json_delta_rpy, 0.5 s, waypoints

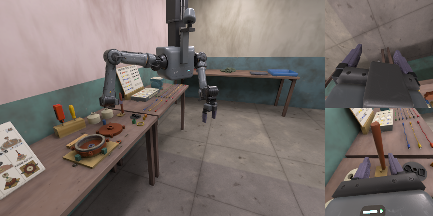R -113 -540 938, -69 62 -38, 67 74 0, 52. L 462 -44 873, 0 0 -100, 7 -100 0, 94. Base. Camera 1129 -848 1374, -79 48 -38, 53 85 -3

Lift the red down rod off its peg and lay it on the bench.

{"right": {"position": {"x": -17.9, "y": 26.3, "z": 5.7}, "rotation": {"roll": -0.1, "pitch": -0.1, "yaw": 0.0}}, "left": {"position": {"x": -0.1, "y": 0.1, "z": 0.0}}, "base": {"forward": 0.1, "left": 0.1, "turn_left": 0.0}}
